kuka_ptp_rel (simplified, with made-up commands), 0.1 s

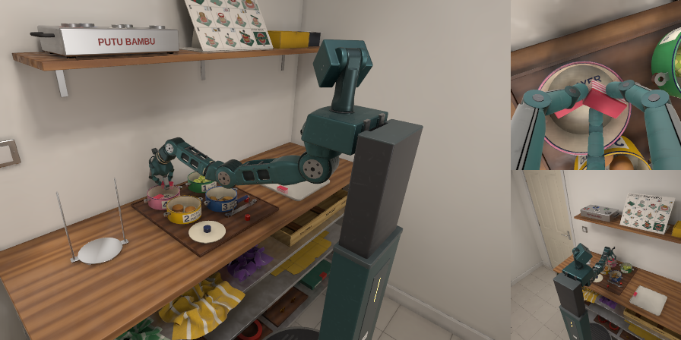R joints -14 63 46 5 -62 143, 761 134 96, 29 -24 -93, -73 -69 -5, 26, tips 0 -19 152, 20 11 153, -18 11 153. Torso joints 591. Base. Camera -376 801 760, 61 -68 -42, -73 -68 4

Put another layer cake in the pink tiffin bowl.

PTP_REL {A1 0.01, A2 -0.65, A3 -1.03, A4 0.11, A5 1.68, A6 -0.20}
GRIP(10.9)
